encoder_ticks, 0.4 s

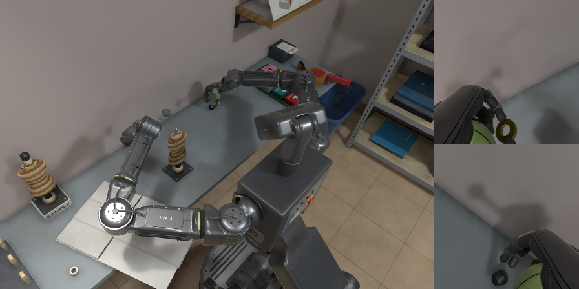R joints 100 53 -108 87 72 -51 43, 603 -311 57, 0 0 -100, 100 0 0, 41, tips 15 19 124, 23 75 126, 6 75 125, -10 40 67, -21 39 59. L joints 97 46 -81 107 66 -83 68, 534 172 170, 2 -9 -100, -99 -11 -1, 15, tips 17 -26 106, 17 -67 107, 6 -45 63, -10 -42 56, -22 -42 51. Torso joints 291. Base. Camera -205 618 1123, 42 -52 -74, -73 -68 6
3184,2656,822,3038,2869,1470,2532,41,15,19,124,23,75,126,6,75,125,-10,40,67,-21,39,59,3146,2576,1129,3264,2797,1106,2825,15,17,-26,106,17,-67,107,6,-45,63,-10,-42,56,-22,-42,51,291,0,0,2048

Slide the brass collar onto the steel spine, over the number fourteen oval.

3183,2657,821,3038,2867,1472,2534,41,15,19,124,23,75,126,6,74,125,-10,40,67,-21,40,59,3254,2482,1181,3278,2907,994,2861,0,18,-32,104,18,-61,105,6,-45,62,-11,-43,56,-21,-41,51,292,0,0,2048
